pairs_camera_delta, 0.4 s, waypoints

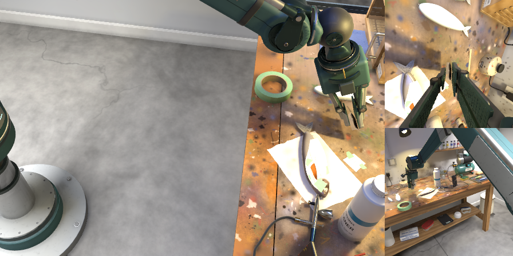R 424 -32 1054, 41 60 68, 91 -25 -33, 18. Camera 1742, 0 -62 -78

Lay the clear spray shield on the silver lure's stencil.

position x=-60 y=+33 z=-39 rotation rx=-0.2 ry=+0.3 rz=-0.1 grip=-3
